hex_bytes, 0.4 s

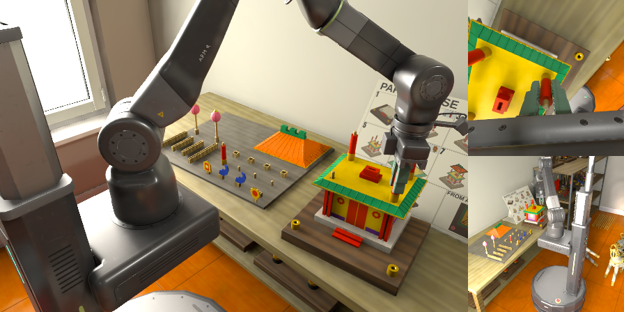R 330 452 624, 0 100 0, -16 0 -99, 17. Base. Camera 651, -1 52 86, 100 2 0

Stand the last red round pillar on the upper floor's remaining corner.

7FF8037B3800800800B52800800800
